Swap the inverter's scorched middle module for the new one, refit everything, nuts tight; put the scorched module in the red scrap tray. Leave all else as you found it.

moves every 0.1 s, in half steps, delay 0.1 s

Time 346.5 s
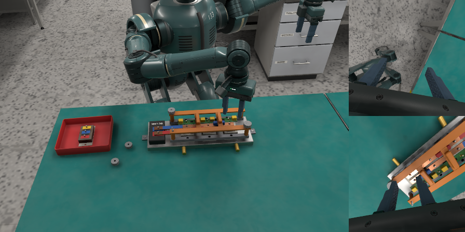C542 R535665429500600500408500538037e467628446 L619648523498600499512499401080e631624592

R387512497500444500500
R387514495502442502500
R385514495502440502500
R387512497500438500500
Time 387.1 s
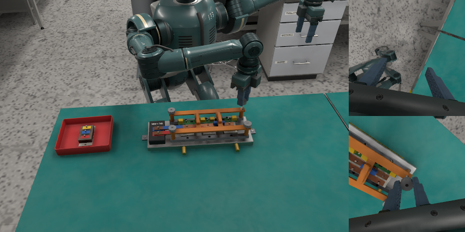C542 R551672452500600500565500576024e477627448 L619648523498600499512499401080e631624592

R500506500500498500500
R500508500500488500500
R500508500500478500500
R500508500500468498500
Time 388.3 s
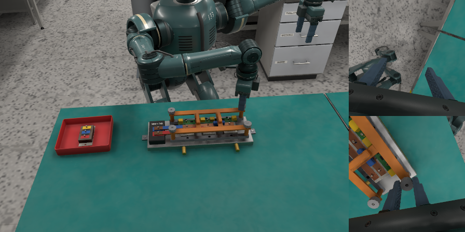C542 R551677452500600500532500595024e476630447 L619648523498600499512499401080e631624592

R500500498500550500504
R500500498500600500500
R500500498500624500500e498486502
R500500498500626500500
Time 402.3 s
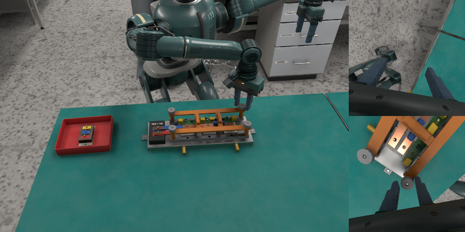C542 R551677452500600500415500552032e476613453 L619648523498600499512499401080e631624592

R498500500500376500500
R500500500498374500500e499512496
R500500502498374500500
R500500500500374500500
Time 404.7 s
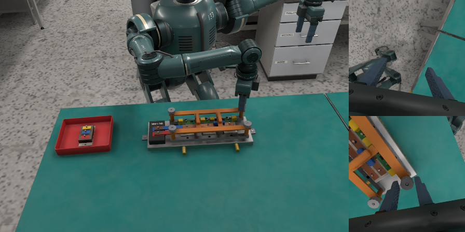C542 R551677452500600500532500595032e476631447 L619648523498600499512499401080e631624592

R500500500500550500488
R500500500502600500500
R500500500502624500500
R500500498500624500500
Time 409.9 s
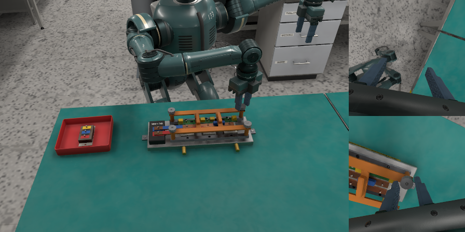C542 R551677452500600500581500559032e476629448 L619648523498600499512499401080e631624592

R500500500500508500487
R500500500500546500500
R500500500500590500500
R500500500502612500500
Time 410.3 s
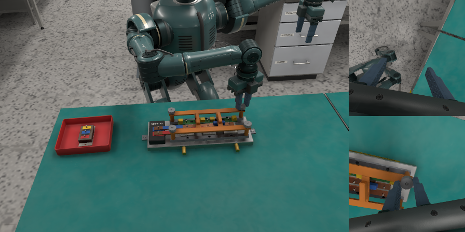C542 R551677452500600500592500540025e476629448 L619648523498600499512499401080e631624592

R500500500502616500500e495482503
R500500500500616500500
R500500500500616500490
R500500500500616500500
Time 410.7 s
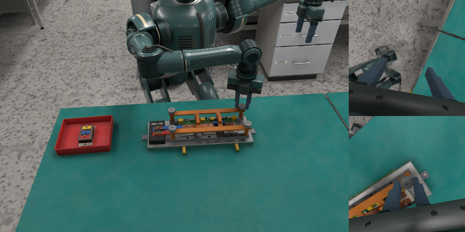C542 R551677452500600500591500459025e476626448 L619648523498600499512499401080e631624592

R502500500500618500500
R502500500502616500500
R502500500502616500500
R502500500502616500500
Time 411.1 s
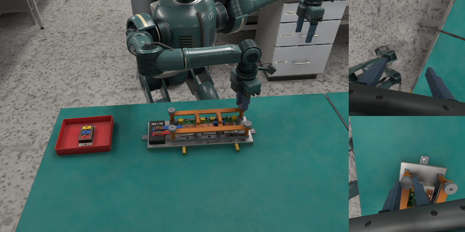C542 R550677452500600500531500405024e476624449 L619648523498600499512499401080e631624592

R502500500502616500500
R502500500502616500500
R502500498502618500500e501480506
R502500498502618500500
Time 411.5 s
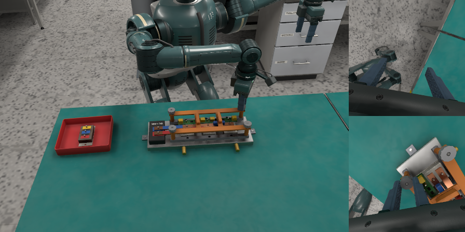C542 R550677452500600500451500413024e476622449 L619648523498600499512499401080e631624592

R502500498502618498500
R502500498500620498500
R500500498500614500500
R500500500500574500500
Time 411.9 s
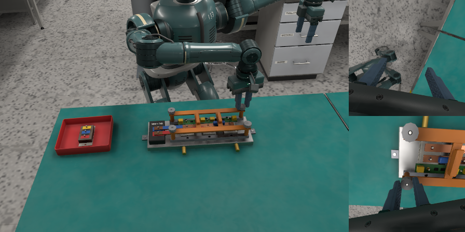C542 R551677452500600500405500468024e476618450 L619648523498600499512499401080e631624592

hold
hold
R500500500500506500500
hold
R500500500500504500515
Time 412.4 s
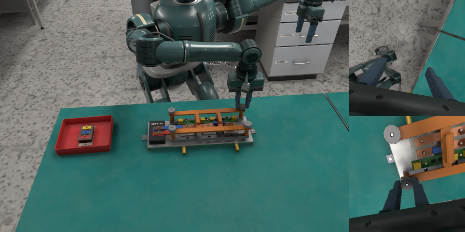C542 R551677452500600500400500498023e476617451 L619648523498600499512499401080e631624592

hold
hold
hold
hold
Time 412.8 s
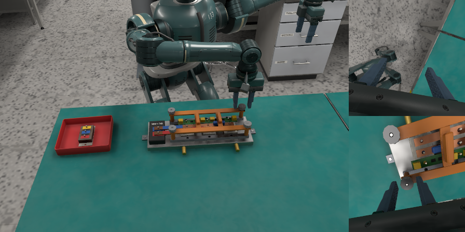C542 R551677452500600500400500499038e476617451 L619648523498600499512499401080e631624592

hold
R500484500
R496466501500496500500
R476456500500474500500
R450458498500448500500
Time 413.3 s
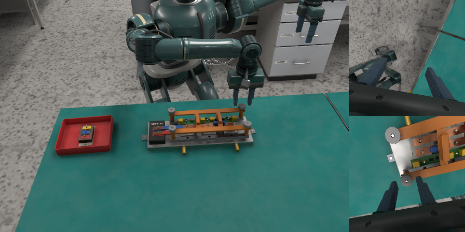C542 R550673452500600500400500497038e475616451 L619648523498600499512499401080e631624592

R432466496500422500500
R424478496500406500500
R424488496500398500500e427510491
R426494497500396502500e432514494
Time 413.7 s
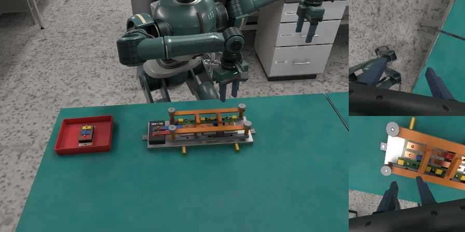C542 R536666451501600500418501443038e462615449 L619648523498600499512499401080e631624592

R430498497500396502500e436518496
R434500498500396500500e438522499
R434498496500398500500e437518503
R434496496500396500500
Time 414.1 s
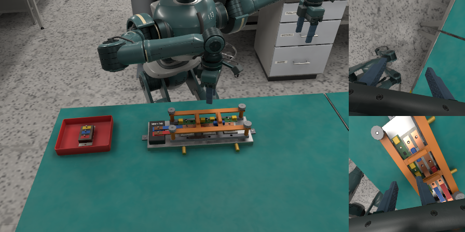C542 R523666451500600500470500405038e448619449 L619648523498600499512499401080e631624592

R434498498500396502500
R432500498500396502500
R430502497500398500500
R426504495500398500500
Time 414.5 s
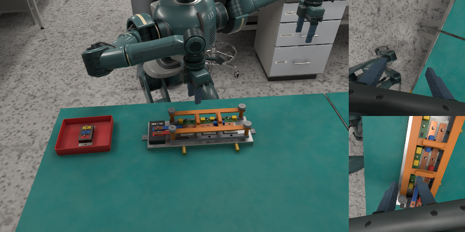C542 R507665450500600500551500414038e435624450 L619648523498600499512499401080e631624592

R422514496500400500500e425526527
R424522496500408502500
R444528498500436502500
R470530499500466500500
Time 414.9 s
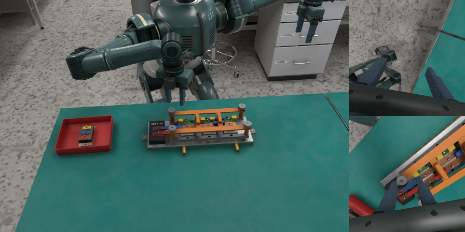C542 R491669449500600500594500465038e420630455 L619648523498600499512499401080e631624592

R488520500
R496508499
R500500498500500502500
hold
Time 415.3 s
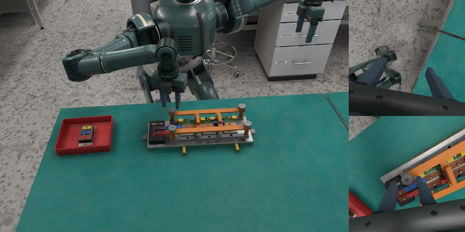C542 R488672449500600500596500474038e415633457 L619648523498600499512499401080e631624592

R502500500
hold
R500506500
R500512500
R500520500
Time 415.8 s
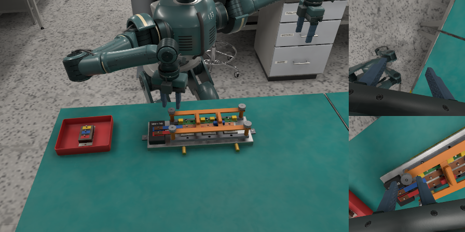C542 R489672449500600500597500474038e416633457 L619648523498600499512499401080e631624592

R500524500
R500522500
R500516500
R500508500
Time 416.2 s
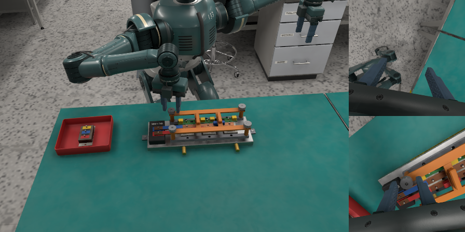C542 R489677449500600500597500474038e415634457 L619648523498600499512499401080e631624592

hold
hold
R500500500500500500480
hold
